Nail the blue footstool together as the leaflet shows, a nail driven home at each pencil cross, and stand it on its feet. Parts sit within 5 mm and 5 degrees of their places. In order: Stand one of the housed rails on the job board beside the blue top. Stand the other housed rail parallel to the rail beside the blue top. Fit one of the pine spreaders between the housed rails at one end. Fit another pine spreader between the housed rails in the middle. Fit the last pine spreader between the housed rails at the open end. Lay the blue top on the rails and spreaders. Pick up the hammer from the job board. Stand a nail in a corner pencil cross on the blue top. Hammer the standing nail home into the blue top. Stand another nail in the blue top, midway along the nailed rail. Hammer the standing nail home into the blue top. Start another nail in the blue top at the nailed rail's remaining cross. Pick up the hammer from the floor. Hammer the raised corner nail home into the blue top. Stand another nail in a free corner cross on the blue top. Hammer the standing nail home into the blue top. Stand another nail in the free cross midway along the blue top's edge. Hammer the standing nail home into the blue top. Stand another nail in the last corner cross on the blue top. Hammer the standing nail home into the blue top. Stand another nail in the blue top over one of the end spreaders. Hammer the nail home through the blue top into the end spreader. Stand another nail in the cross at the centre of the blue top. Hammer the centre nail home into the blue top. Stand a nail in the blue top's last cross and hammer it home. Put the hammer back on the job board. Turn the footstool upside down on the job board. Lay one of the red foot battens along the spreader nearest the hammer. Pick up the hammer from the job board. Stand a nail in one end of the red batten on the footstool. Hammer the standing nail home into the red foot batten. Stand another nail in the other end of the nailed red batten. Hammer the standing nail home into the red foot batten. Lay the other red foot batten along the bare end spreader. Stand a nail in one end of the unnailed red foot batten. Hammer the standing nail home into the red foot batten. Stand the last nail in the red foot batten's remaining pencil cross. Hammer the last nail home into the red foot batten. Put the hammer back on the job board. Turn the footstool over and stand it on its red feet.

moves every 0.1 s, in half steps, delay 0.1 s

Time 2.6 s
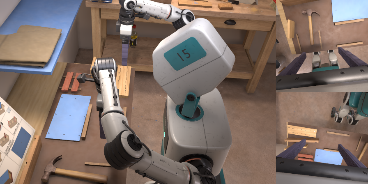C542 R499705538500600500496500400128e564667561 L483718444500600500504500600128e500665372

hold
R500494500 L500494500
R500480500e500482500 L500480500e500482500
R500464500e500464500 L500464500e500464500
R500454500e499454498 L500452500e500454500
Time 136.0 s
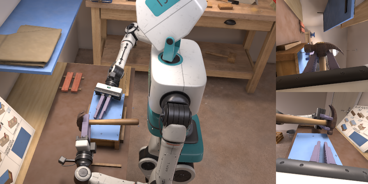C542 R470761489471533410405500531014e510720619 L460746476495486599485402485038e537765399

L514384485503502535500
L518510498454500508500
L511554501456498495500
L502520499
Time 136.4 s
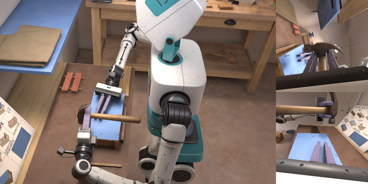C542 R469760489471533410405500530014e510720619 L463736474498497600500400497032e535760392

hold
hold
L500498500
L500498500500500500500
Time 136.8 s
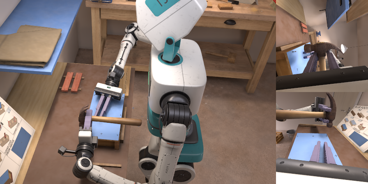C542 R469761489471533410405500530014e510720619 L463737474498499600500400499032e535760392

L497472499517500501500
L492424494550502505500
L491420492554504506500
L494456495530502503500
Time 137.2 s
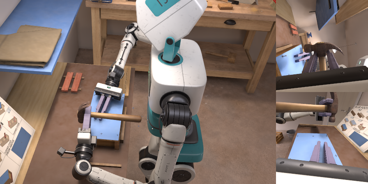C542 R469761489471533410405500530014e510720619 L462726473500473596503404473032e534765400

L493568511490500480500e515498489
L486722530451500444500e530484461
L491664518464500459500
L505410488520500523500
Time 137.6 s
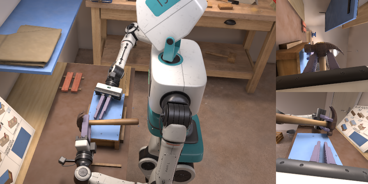C542 R470761489471533410405499531014e510720619 L460746476496486599484402486034e536764398

L510340478534500542500
L509370481528500529500
L502540506490500488500
L486716528451500446500
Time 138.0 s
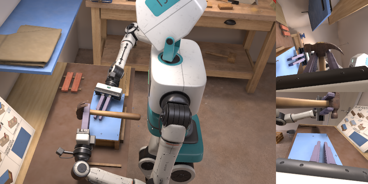C542 R469760489471533410405500530014e510720619 L461731474499475597498403475032e535765400

L491664518464500459500
L507408487520500523500
L511338475534498542500
L507368481529500531500
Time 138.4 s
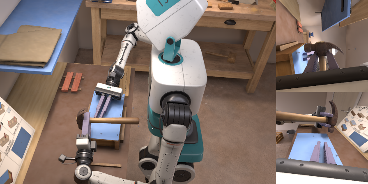C542 R469760489471533410405500530014e510720619 L461729474498473596499404473031e535766401

L500540506490502488500e506492486
L488714527453500446500e526484464
L493662517466500460500
L505406488520500523500
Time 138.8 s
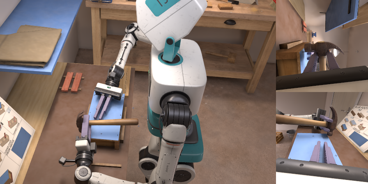C542 R470761489471533410405500531014e510720619 L461746476496486599483402486033e537764398

L507336477534500542500
L507368481529500531500
L502540506490500488500
L487714525453500446500
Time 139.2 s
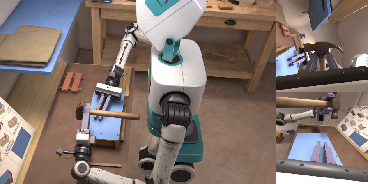C542 R469760489471533410405500530014e510720619 L461731474498476597497403476030e535765400

L491662518466500458500
L505406488520500523500
L510336478532500542500e478506515
L507366481529500531500
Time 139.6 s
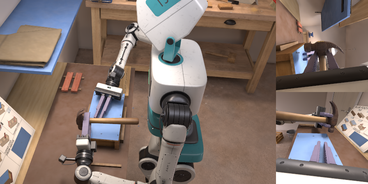C542 R469760489471533410405500530014e510720619 L461729474499474596499404474030e534765400

L502540506490500488500
L488716527451500446500
L491662518466500460500
L505406488522500522500
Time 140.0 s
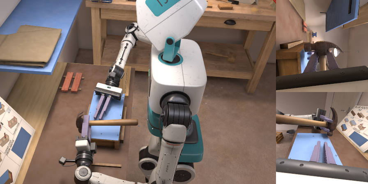C542 R470761489471533410405500531014e510720619 L460747476496486599483402485031e537764398

L510336478534500542500
L507366481529500533500
L502538506493500490500e509496489
L488714527453500446500e527486466
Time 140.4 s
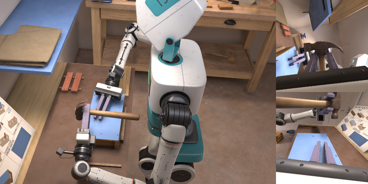C542 R469760489471533410405500530014e510720619 L461731474498476597497403476030e535765399

L491662518466500460500e518490477
L504406486522500524500
L510336478534500542500
L507366481529500531500
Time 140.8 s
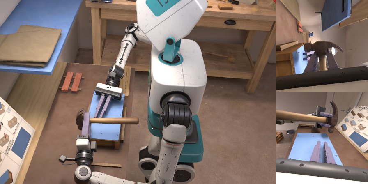C542 R469760489471533410405500530014e510720619 L461730474498474597498403474030e535765400

L502538506493500490500
L488714527454500447500
L491662518466500460500
L504406486522500524500
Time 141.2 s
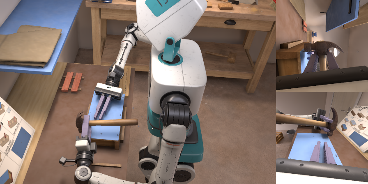C542 R470761489471533410405500531014e510720619 L460747476496486599483402486030e537764398

L508336479534500542500
L507366481529500531500
L501538504493500490500e509494489
L487714525454500447500e528484468
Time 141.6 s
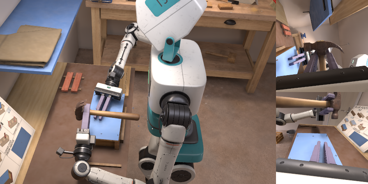C542 R469760489471533410405500530014e510720619 L461732474498476597496403476030e535765399

L491660518467500462500e519490479
L505404488522500524500
L510336480534500542500
L507366481529500531500
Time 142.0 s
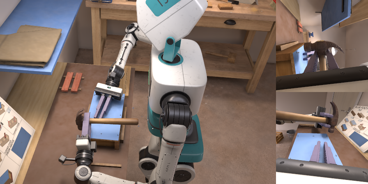C542 R469760489471533410405500530014e510720619 L461730474499474597498403474030e534765400

L501538504493500490500
L488714527454500447500
L491660518466500460500
L505402488522500524500
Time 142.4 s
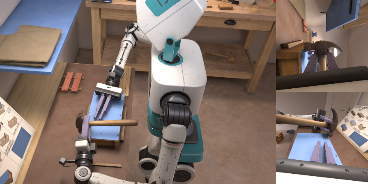C542 R469761489471533410405500531014e510720619 L461749477496489599481402488030e537764398

L509346476522500543500
L515436489477500528500e483468453
L515536501456498506500e500460439
L506534500477498499500
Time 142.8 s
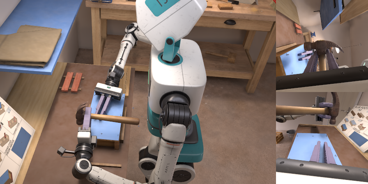C542 R469760489471533410405500530014e510720619 L463736474498498600500400498030e535760391

hold
hold
L498496501501500502500
L519482481498500528500
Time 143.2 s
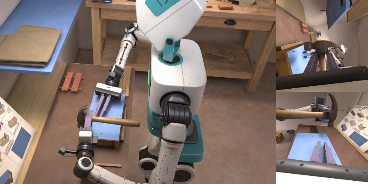C542 R469761489471533410405500530014e510720619 L463737474498500600500400500030e535759391

L556456446498500572500
L574444430497502604500
L565454440498502614500
L549464455498502614500
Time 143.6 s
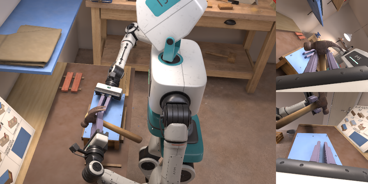C542 R469761489471533410405500530014e510720619 L476728462497501600563422502030e545761391

L540470462498502614500
L529478472499502589500
L513488488501502542500
L502496499501502510511
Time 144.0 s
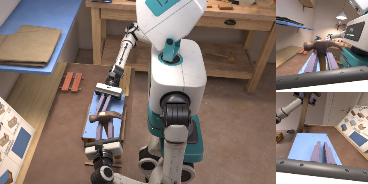C542 R469761489471533410405500530014e510720619 L482723456498501600596473502030e546765397

hold
hold
hold
hold
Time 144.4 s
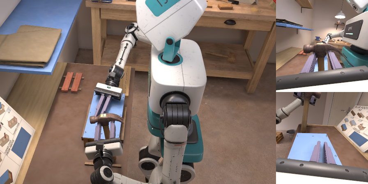C542 R469761489471533410405500530014e510720619 L482724456498500600596473502041e546765397

hold
L500498500500500500460
L500498500500500500460
L500498500500500500460
hold
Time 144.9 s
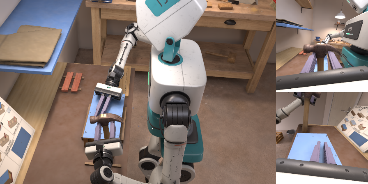C542 R469761489471533410405500530014e510720619 L482723456498500600596473502041e546765397

hold
L500498500501500502490
L490504507500500475490
L476516522502500428490
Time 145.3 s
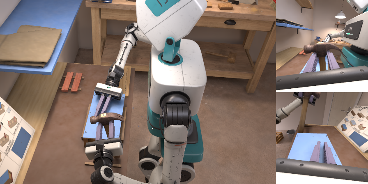C542 R469761489471533410405500530014e510720619 L482723456498500600596471502033e546764396

L463526535503500396500
L456530541502500388500
L444538554502500386500
L424552572502498386500
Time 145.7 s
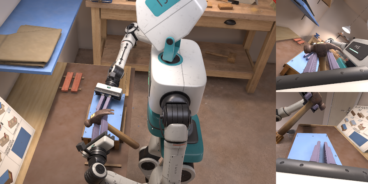C542 R469761489471533410405500530014e510720619 L474729464499500600549413501033e542759389

L432546564501498411500
L466524532501498458500
L492504507
hold
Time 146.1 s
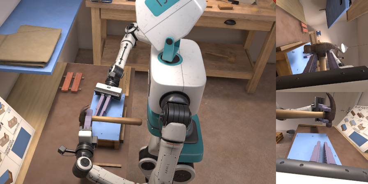C542 R469761489471533410405500530014e510720619 L463737474498500600500400500033e535759390

hold
hold
L496452493535502506500
L494414487566504510500
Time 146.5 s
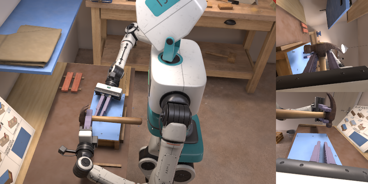C542 R469761489471533410405500530014e510720619 L463733474499490599502401490033e535761393

L494438489549502508500
L496500501512500498500
L490642520470500464500
L488732529448500441500
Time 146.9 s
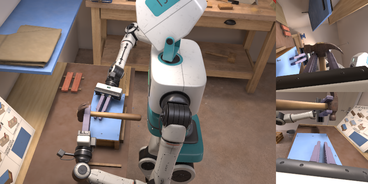C542 R469761489471533410405500530014e510720619 L461739475498480598494402479033e536765398

L499548504492500488500
L511360482531500538464
L509338481538502540500
L506444494508500512500
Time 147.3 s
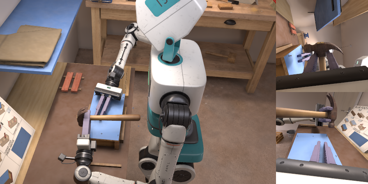C542 R469760489471533410405500530014e510720619 L462727473500470595504405470032e534766401

L493632517470500465500
L488730527450500442500e525484465
L499548504492500488500
L509360482529500537500
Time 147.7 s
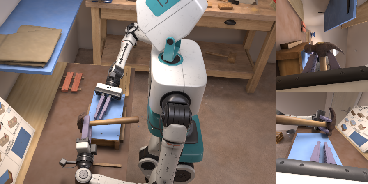C542 R470760489471533410405499530014e510720619 L462747475496485599488402485032e537764397

L505336477538500540500
L506444492511500513500
L495632516470500465500
L488730527450500440500
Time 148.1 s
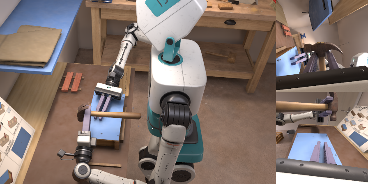C542 R469760489471533410405500530014e510720619 L461739474497480598494402480032e537765399

L499546504492500488500e506494492
L509358482529500539500e483506518
L506336479538500540500e476512524
L506444494511502513500
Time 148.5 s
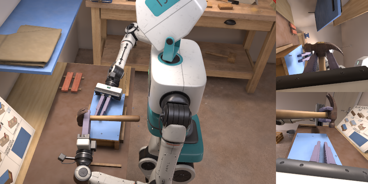C542 R469760489471533410405500530014e510720619 L462728473500470595504405470032e535765400

L495632516470500465500
L487730525450500442500
L499548504492500488500
L509358482529500539500
